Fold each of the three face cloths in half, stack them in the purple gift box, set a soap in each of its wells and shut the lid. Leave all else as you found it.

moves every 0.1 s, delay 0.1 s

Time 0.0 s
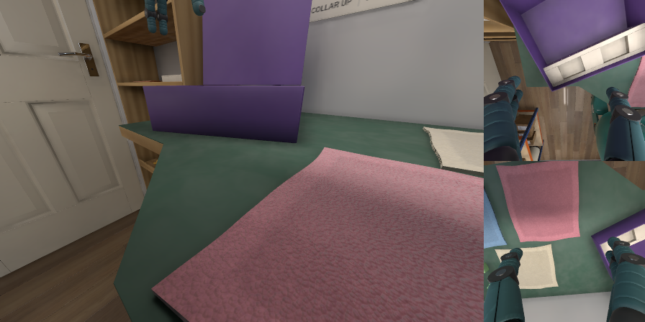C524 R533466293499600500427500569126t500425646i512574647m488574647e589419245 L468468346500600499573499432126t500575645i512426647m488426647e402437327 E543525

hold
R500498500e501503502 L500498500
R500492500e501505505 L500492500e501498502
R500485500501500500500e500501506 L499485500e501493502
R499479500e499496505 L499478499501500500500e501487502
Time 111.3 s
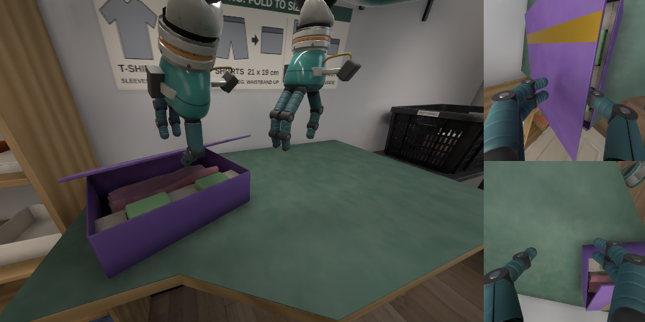C523 R528520337500600500423500436087t500448645i512552646m488552646e583466287 L473523321464583544552556436050t500534645i512467647m488468647e421452288 E500524

L508521490
L508518490
L507517492
L505516494
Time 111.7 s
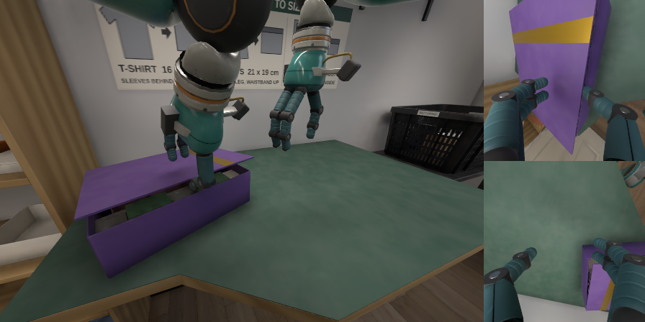C523 R528520337500600500423500436087t500448645i512552646m488552646e583466287 L476531317464582545552557437050t500534645i512467647m488468647e425458290 E500524

L505514494
L504511495
L502507497
hold
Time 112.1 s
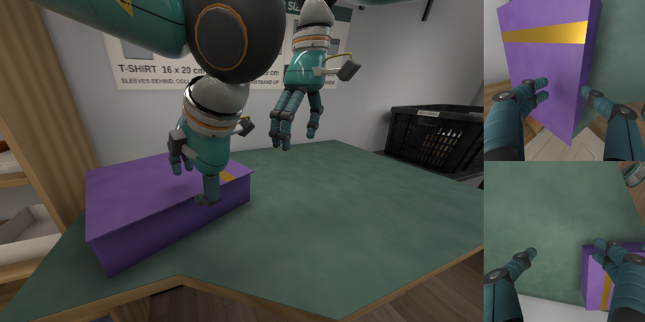C523 R529520337500600500423500436087t500448645i512552646m488552646e583466287 L477536315464582544552557437050t500534645i512467647m488468647e428461290 E500524

hold
L500500500
L501498499t500504500i500496500m500496500
L508490491498500499500t500512500i500488500m500487500
L514478484495500496500t500518500i500483500m500482500
L515461483487500490500t500514500i500486500
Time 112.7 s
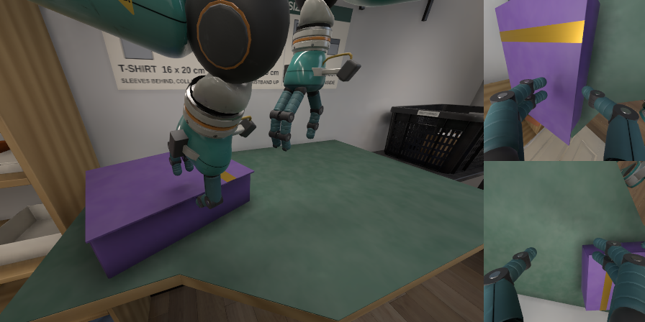C523 R529520337500600500423500436087t500448645i512552646m488552646e583466287 L480533313465583543553555435064t500541646i512460647m488460647e428458290 E500524

L511449487481500484500
L508450490480501483500
L506460492483501486500
L504476496490500492500
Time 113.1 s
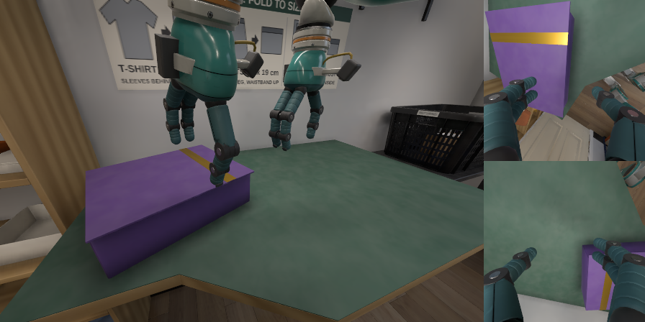C523 R529520337500600500423500436087t500448645i512552646m488552646e583466287 L485514306484597520561525425086t500552646i512449647m488449647e418450287 E500524

hold
hold
hold
hold
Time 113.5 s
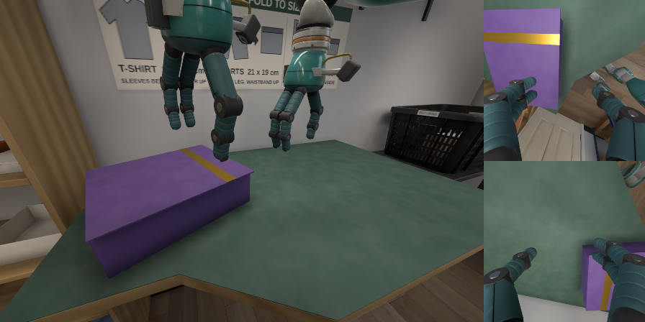C523 R528520337500600500423500436087t500448645i512552646m488552646e583466287 L485510306488598514562518424086t500552646i512449647m488449647e417450287 E500524

hold
hold
hold
L499501500
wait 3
